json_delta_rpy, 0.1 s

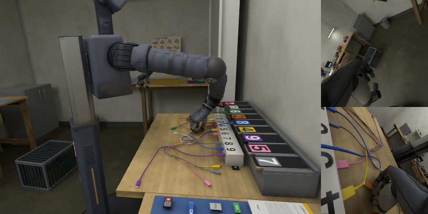R 411 -219 -1, -2 19 -98, -100 -4 1, 0, tips 16 38 107, 19 51 108, 7 45 65, -10 42 58, -22 41 53. L 389 412 147, -19 -7 -98, 34 -94 0, 7, tips 18 -32 107, 18 -62 108, 7 -44 74, -10 -40 66, -21 -39 59. Base. Camera -198 -1008 432, 44 86 -28, 88 -47 -5

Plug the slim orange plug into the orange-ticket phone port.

{"right": {"position": {"x": 0.0, "y": 1.0, "z": 3.8}, "thumb": {"thumb_x": 0.0, "thumb_y": 1.0, "thumb_z": -1.0}, "index": {"index_x": 0.0, "index_y": -1.0, "index_z": -1.0}}}
